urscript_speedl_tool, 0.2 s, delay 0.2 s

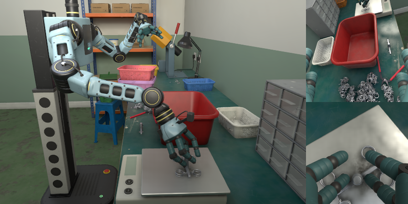R 115 386 611, 52 80 -31, -51 0 -86, 21, tips 19 -19 131, 19 18 131, -19 18 131, -19 -18 131. L -17 63 1342, 27 52 -81, -93 35 -9, 112, tips 19 66 131, 19 -66 131, -19 -66 131, -19 66 131. Camera 487, 0 32 95, 100 0 0

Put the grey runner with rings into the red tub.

speedl(in_tool([0.000, 0.000, 0.000, 0.00, 0.00, 0.00]), a=5) # right
rq_move(237) # right
set_thumb([0.000, 0.012, 0.000]) # right
set_index([0.000, -0.014, 0.000]) # right
set_middle([0.000, -0.008, 0.000]) # right
set_ring([0.000, 0.014, 0.000]) # right
speedl(in_tool([0.000, 0.000, 0.000, 0.00, 0.00, 0.00]), a=5) # left
rq_move(0) # left
set_thumb([0.000, 0.000, 0.000]) # left
set_index([0.000, 0.000, 0.000]) # left
set_middle([0.000, 0.000, 0.000]) # left
set_ring([0.000, 0.000, 0.000]) # left
